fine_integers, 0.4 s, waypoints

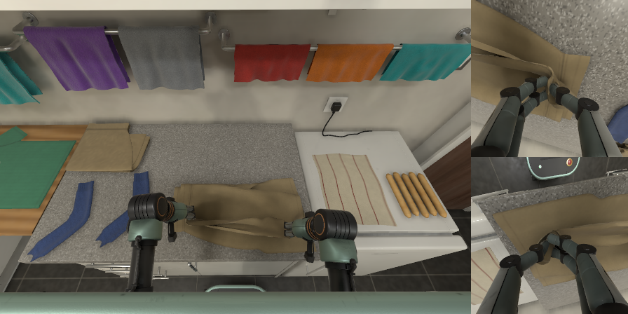R 326 -190 208, 22 13 -97, 8 98 16, 0, tips 0 -6 144, 12 5 147, -12 5 145. L 386 171 199, 27 -17 -95, -8 98 -20, 0, tips 0 6 145, 12 -10 148, -12 -5 147. Base. Head 0 54. Camera 124 0 909, 58 0 -81, 0 -100 0
32597,-19019,20832,1468,29157,2149,0,0,-590,14430,1151,503,14650,-1151,516,14504,38643,17083,19903,-1486,28558,-2688,0,0,647,14507,1152,-981,14789,-1151,-471,14653,0,0,0,-17,9490

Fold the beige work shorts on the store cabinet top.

31596,-19358,19136,1456,29160,1941,0,0,2043,12672,1151,-1877,13316,-1152,-1500,13419,37944,17205,18884,-1402,28102,-2702,13,0,-2347,12480,1152,1894,13281,-1152,1861,13329,1,-3,-3,-18,9490
